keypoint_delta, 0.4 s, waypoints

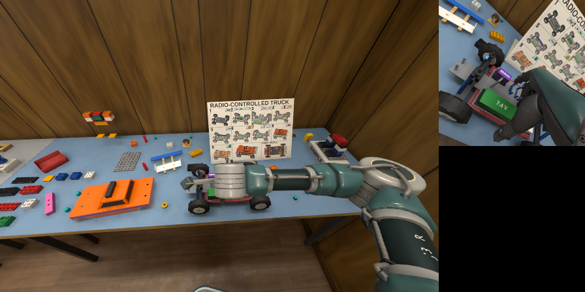R 6 470 296, 3 100 2, -8 -2 100, 71, tips 15 -12 123, 15 105 124, 6 44 74, -10 40 66, -22 39 60. Base. Camera 1392, 0 67 74, 100 0 0

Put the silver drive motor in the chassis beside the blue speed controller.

R532451501498500531503501469t500521502i500476502m500500500r500500500l500500500 B500500500
